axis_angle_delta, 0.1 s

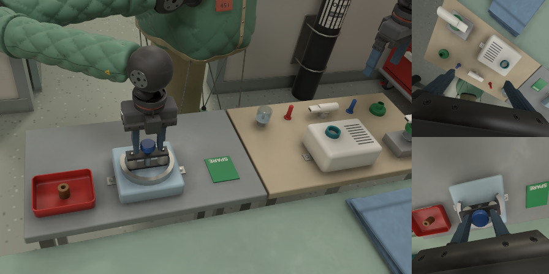R 575 -598 106, 0 0 -100, 32 95 0, 43. L 742 -21 252, 0 0 -100, 0 -100 0, 110. Camera 1117 -939 752, -53 50 -68, 59 79 12

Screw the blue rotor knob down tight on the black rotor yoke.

right position: 0.0 -0.1 0.0; rotation: 0.00 0.00 1.00 28.0
left position: 0.0 0.0 0.0; rotation: -0.74 -0.67 -0.01 0.1
